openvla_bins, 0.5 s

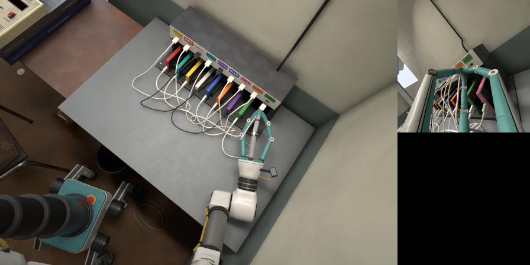R 191 -58 766, 19 -98 9, 30 14 94, 0, tips 0 -6 200, 3 1 197, -5 5 200. Base. Camera 841, 8 -31 -95

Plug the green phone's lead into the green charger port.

132 126 131 124 134 127 0 128 128 128 128 128 128 128 128 128 128 128 128
